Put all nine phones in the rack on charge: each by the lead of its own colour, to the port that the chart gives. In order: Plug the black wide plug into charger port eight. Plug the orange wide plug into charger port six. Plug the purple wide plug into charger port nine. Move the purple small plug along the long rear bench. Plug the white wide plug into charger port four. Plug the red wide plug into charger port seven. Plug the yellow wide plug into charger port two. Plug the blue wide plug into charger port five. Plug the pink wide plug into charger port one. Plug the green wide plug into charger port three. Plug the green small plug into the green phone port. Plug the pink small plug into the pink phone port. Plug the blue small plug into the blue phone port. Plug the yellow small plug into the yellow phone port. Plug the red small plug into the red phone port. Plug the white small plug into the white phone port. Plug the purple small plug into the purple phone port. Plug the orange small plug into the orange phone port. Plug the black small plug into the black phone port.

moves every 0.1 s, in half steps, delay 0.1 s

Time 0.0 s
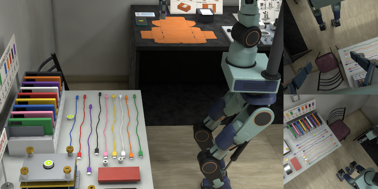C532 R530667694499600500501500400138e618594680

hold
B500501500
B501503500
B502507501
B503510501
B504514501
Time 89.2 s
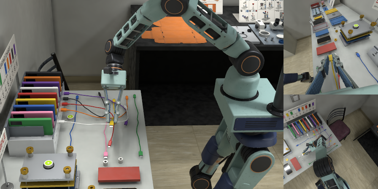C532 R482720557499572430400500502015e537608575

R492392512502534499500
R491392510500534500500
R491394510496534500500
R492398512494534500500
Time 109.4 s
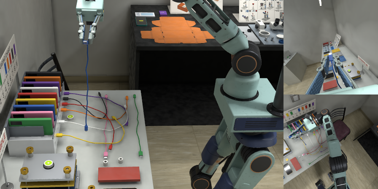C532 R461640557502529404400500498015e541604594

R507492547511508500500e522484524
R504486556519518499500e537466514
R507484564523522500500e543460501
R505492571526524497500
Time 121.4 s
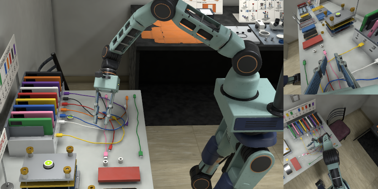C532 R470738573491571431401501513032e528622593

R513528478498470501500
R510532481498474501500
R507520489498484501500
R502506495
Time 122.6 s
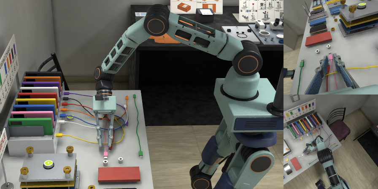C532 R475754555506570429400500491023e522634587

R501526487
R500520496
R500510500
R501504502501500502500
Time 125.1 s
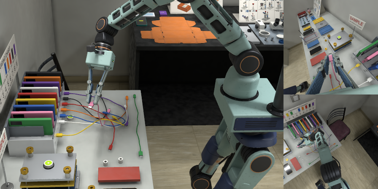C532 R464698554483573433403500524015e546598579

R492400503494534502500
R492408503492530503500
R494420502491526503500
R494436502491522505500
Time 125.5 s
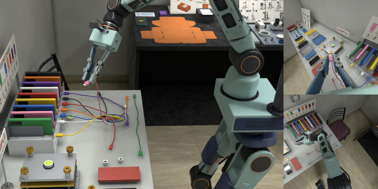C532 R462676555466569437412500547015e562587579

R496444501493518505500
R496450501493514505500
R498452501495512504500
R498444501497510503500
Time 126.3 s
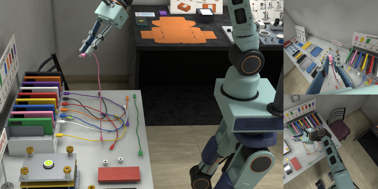C532 R461649556449562440424500565015e579580580

R494460560514510486500
R494480543509506490500
hold
R498500501
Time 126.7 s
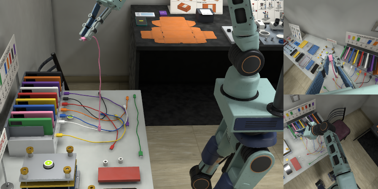C532 R460640566452570448427501569015e579580580

hold
hold
hold
hold
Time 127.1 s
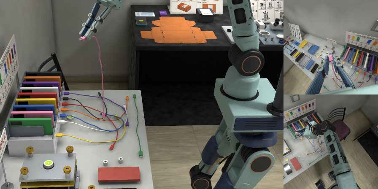C532 R460640566451570448427501569015e579580580

R500500513
R500500528
R498500539
R497500544501502497500
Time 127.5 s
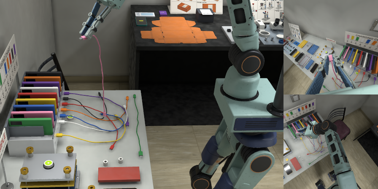C532 R460640569451570448428501569015e578580581

R495498551509508490500
R494494560517512483500
R491494567521516477500
R488500573520518478500
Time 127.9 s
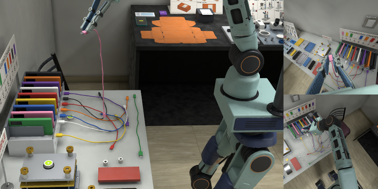C532 R459639580454576455431501572015e574581581

R489502579518518479500
R490504583516516481500
R491512578513516482500e448528504
R490522572510518486500
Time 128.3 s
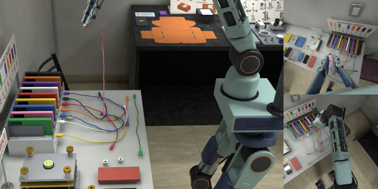C532 R457639596462588471441501581015e564586582

R492534558508516488500
R496546546505514492500
R496554529505514496500
R499558513503512497500
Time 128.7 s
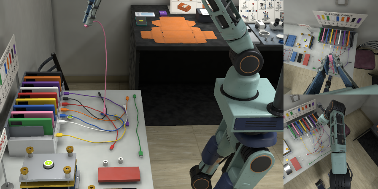C532 R455646610468593481451501587015e556591584

R502552495502512499500
R503548484501512502500
R503542469500512504500
R505542456498512505500
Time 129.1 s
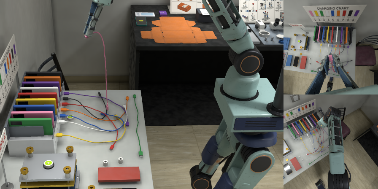C532 R455658610467593485459501591015e557590581

R505546445496512508500
R505548438497514510500
R507556431497516514500
R508556429495514517500
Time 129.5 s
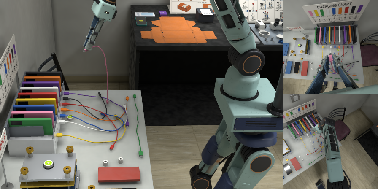C532 R456668599460591486468501595015e563586575

R507534455497508510500
R503512484
hold
hold
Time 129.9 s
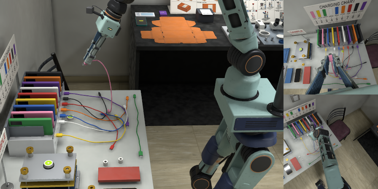C532 R457676589453587487475500597015e569584572

hold
hold
hold
R503532467498506511500
R504564435495514521500
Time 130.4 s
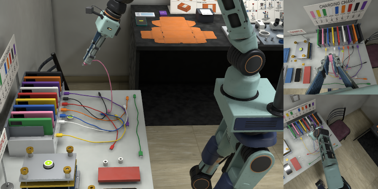C532 R457676588452587487475500597015e570584572

R504572430498514522500
R503564445497512520500
R502558459495510517500
R502540476498506511500
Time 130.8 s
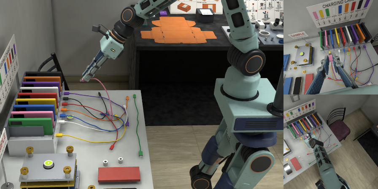C532 R458690576439579490484500599015e571583572

R503528486500502504500
R507532489497502499500e486508486
R502528489499502503500e487512437
R494514485500502506500e491514429
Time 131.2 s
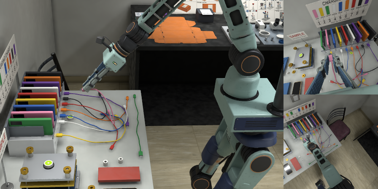C532 R459698572436576491488501599015e568584575

R496510489501502508500
R497516492500502506500
R497520492500504504500
R497528486501504504500
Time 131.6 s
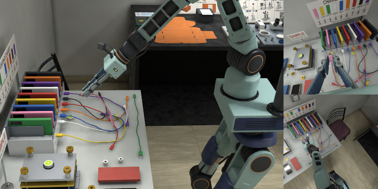C532 R458702570432573492489501599015e566587563

R495556474500504506500e468548414
R491582463500504506500e454572393
R486590462e451582403
R486582467
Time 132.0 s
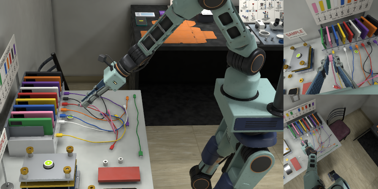C532 R457714564430571493491500600015e559597547

R487568475
R487556481
R484542487
R482532492
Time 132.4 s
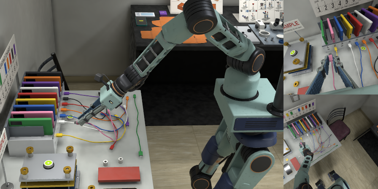C532 R453730558429570494492500600015e550613535

R481526494
R482524496
R482524496
R482524496
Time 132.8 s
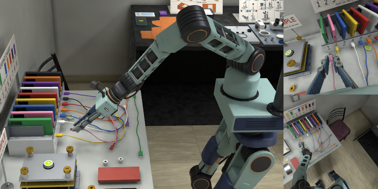C532 R449736557429570494492500600015e546618533

R483526495
R483524495
R482524496
R482524496
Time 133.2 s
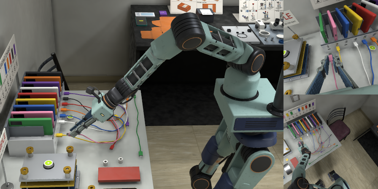C532 R445741556429570494492500600015e542624533

R482524496
R482526496
R481524494
R483522495
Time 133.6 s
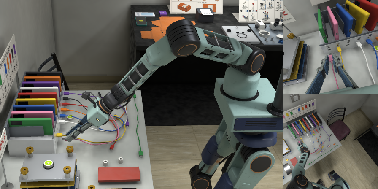C532 R442746555429571494492500600015e540628533

R491512499
R497504499
hold
hold
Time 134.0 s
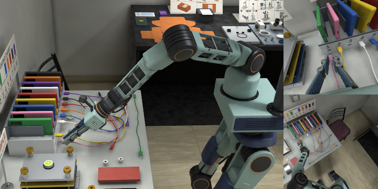C532 R439749555429570494492500600015e538632533

hold
R487496500
R474494499
R478498499
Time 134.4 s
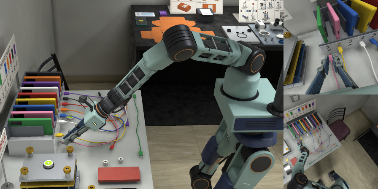C532 R438749554429570494492500600015e538632533

R489502500
R495504498
R495506498
R494504500
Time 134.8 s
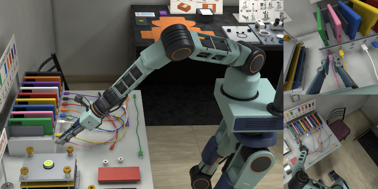C532 R435749554429570494492500600015e536632535

R492500501
R485500499
R478500499
R474500499
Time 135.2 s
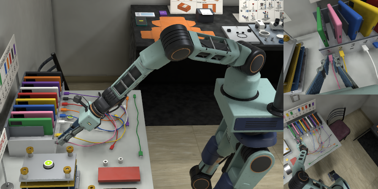C532 R434749554430571494492500600015e536633536

R471500498
hold
hold
R489498500
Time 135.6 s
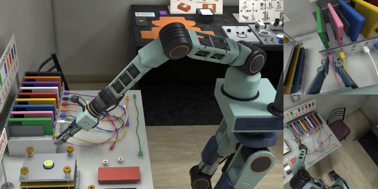C532 R433749554431572494492500600015e534632538

R496500501
R498500501
hold
hold
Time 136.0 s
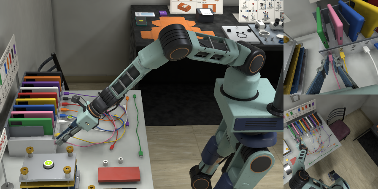C532 R433749554430571494492500600015e535633536

R498498501501500502512
hold
hold
hold
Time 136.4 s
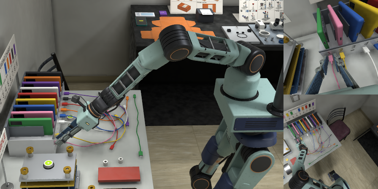C532 R432749554429570494492500600027e535633536

R517490500500498500505
R548470503500496500500
R567460507500490500500
R569464508499482498500
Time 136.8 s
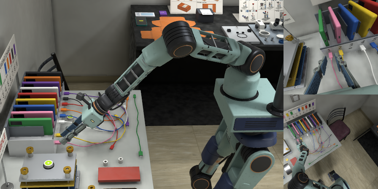C532 R439745555429570493490500599032e538629535

R564476512499474498500
R560482512500468500500
R560488512500466500500e496480529
R558494513499464498500e490486531
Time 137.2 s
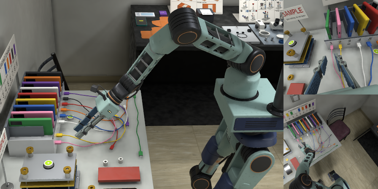C532 R454739557433570477467500594032e541619540

R556498513501464497500
R556500513501464497500
R556500513499462498500
R557500515499462498500
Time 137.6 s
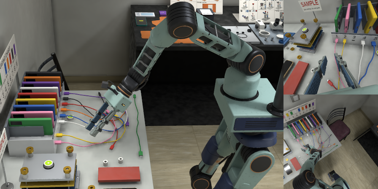C532 R467739560442571460443499582032e538617547

R557500515499462498500e481508530
R556500513500462500500
R557500515500462500500
R555498516499464498500
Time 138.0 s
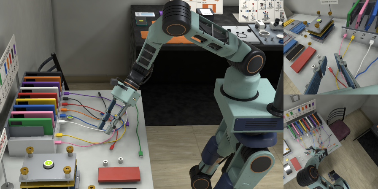C532 R477739563453571448425499566032e535618551

R554498514501464497500
R557498515501462497500e486510520
R555496516499462498500e485514518
R554496514499464498500e487512518
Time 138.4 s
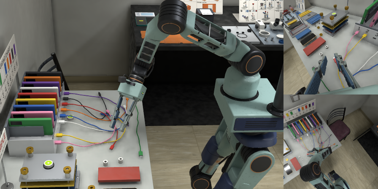C532 R489738566469572438410499544032e533620557

R554498514500464500500e489510517
R554500512500462500500e488512515
R549506512499464498500e487516511
R546512509501466497500e488520507
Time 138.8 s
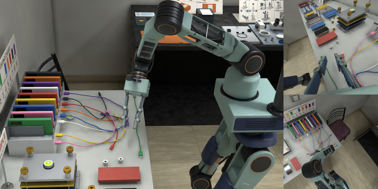C532 R502738569490572431401500515032e529623561

R538522505502468499500e486524503
R532532499500470500500e483532500
R520530497500478500500
R510516498
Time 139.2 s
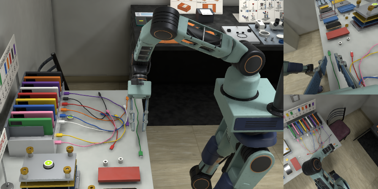C532 R509743570503572431400500495032e527627561

hold
hold
hold
R503520473497500499491
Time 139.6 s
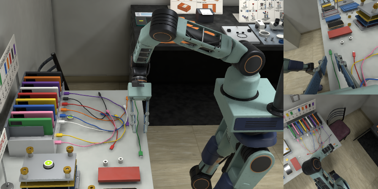C532 R509744570505573431400500493032e526629561

R505542449
R505550445497498499500
R505544456498498501500e494530479
R505540468e494530483
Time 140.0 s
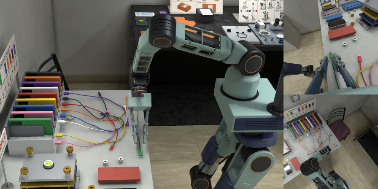C532 R510752560506571430400500492023e525633558

R502534478e494526489
R500526489
R499518498500500500500
R500510500
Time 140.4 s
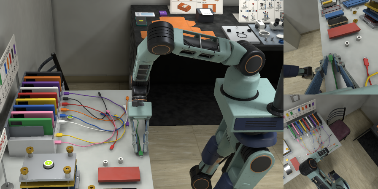C532 R511759556506571430400500492023e524638556

hold
hold
R500504500500500500490
R500504500500500500490
R500504500501500502490
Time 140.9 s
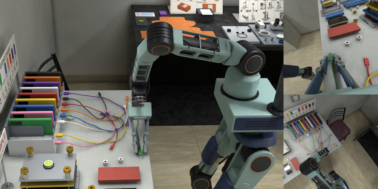C532 R511759556506570429400500491023e523639556

R497504499501500502484
hold
hold
hold
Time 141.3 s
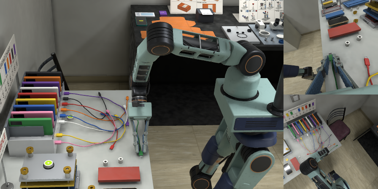C532 R511759556507570429400500491015e523639556

hold
R496470500503506501500
R492434501503514501500e525440493
R491414503500520500500e534426494
R489416504497524499500e536426499
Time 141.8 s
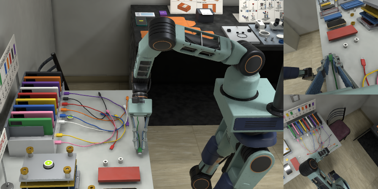C532 R510752556502571430400500496015e526632555

R483418506497530499500e541424502
R481416507498534501500e549422499
R479418508500536500500e555424499
R474422510500536500500e559426499
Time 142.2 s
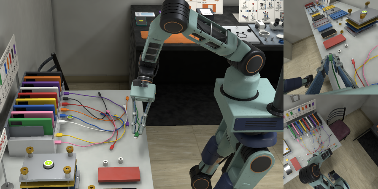C532 R507734558486571431402499519015e536616555

R466428513497536499500e558436502
R459436517498536501500e554448501
R448452521500536500500
R441470524500536500500
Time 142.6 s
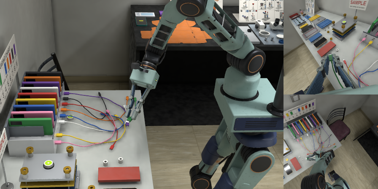C532 R500718561468570437410500545015e548601555

R434490529500536500500
R431506532501536502500
R431522532501536502500e479526484
R432534529500538500500e473534478
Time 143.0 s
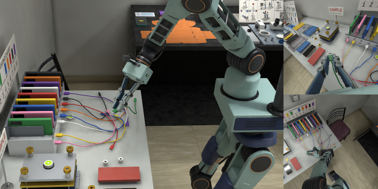C532 R486715567453570447426500567015e551600555

R435544526500538500500e469540480
R438550527503536501500e468542478
R441556526503536501500e469548475
R443560523501538502500e471552473
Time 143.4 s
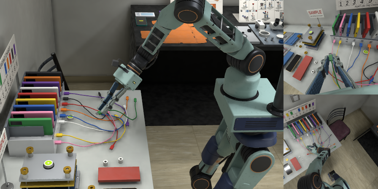C532 R472724573440570462446500584015e544608550

R445562518501538502500e474554469
R447564513503536501500e477556466
R443560508502534499500e479556467
R441554507502530499500
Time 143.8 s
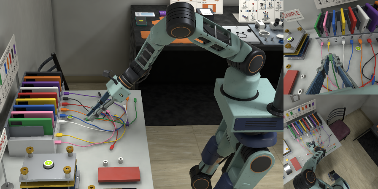C532 R459737577432570479471500596015e538619545

R440544505503524501500
R445536501501518502500
R450524497500510500500
R454518498502506499500
